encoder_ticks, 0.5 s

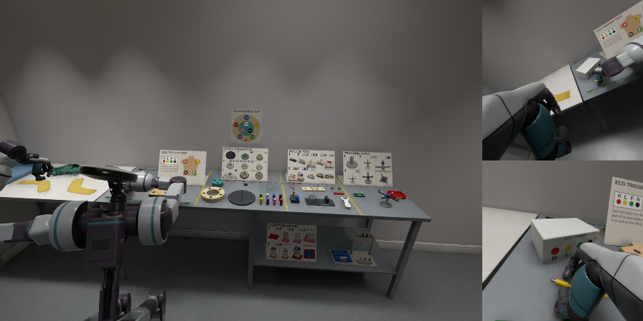R joints 118 7 -86 93 40 -91 120, 792 240 -1, 18 33 -93, 88 -47 1, 9, tips 24 38 132, 26 79 135, 8 55 93. L joints 147 98 -57 124 101 -102 29, 429 496 335, 0 0 -100, -100 -1 0, 9, tips 24 -37 133, 26 -79 135, 8 -54 93. Torso joints 285. Base. Camera -897 -499 949, 92 -11 -38, -12 -99 1
3394,2125,1072,3109,2503,1008,3408,9,24,38,132,26,79,135,8,55,93,3716,3161,1396,3464,3197,885,2373,9,24,-37,133,26,-79,135,8,-54,93,285,0,0,2048

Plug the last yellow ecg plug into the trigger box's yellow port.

3393,2124,1070,3107,2501,1009,3408,0,24,42,133,27,70,135,8,55,93,3715,3161,1396,3463,3196,885,2373,9,24,-36,133,26,-80,135,8,-54,93,285,0,0,2048
